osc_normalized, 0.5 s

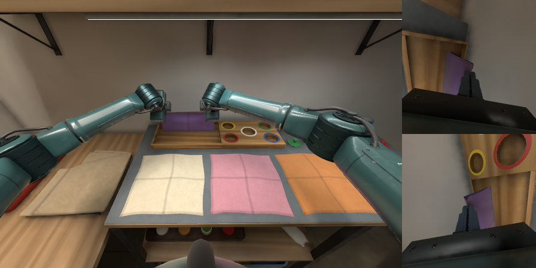R 706 -42 143, 74 0 -68, -68 0 -74, 2. L 707 158 140, 74 1 -67, 67 -1 74, 2. Base. Head 0 38. Camera 116 0 481, 79 0 -61, 0 -100 0

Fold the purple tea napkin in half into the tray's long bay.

[0.325, 0.009, -0.085, -0.008, -0.102, -0.007, 1.00, 0.319, 0.013, -0.088, -0.002, -0.102, 0.006, 1.00, 0.000, 0.000, 0.000, 0.000, 0.000]
